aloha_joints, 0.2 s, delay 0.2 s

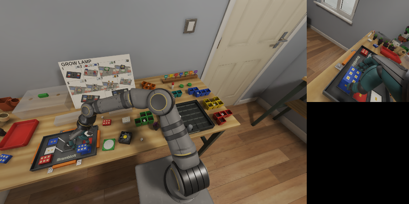R joints -2 50 61 89 -8 43 -34, 315 419 44, -31 -1 -95, 1 100 -1, 40, tips 13 14 105, 17 65 105, 3 66 105. Torso joints 453. Base. Camera 16 139 604, 65 -18 -74, -26 -96 0
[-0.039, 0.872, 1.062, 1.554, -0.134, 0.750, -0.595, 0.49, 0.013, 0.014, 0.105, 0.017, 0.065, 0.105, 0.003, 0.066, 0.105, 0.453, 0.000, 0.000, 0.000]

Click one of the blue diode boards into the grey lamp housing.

[-0.049, 0.905, 1.040, 1.566, -0.147, 0.712, -0.611, 0.31, 0.016, 0.053, 0.090, 0.017, 0.039, 0.097, 0.004, 0.050, 0.100, 0.453, 0.000, 0.000, 0.000]
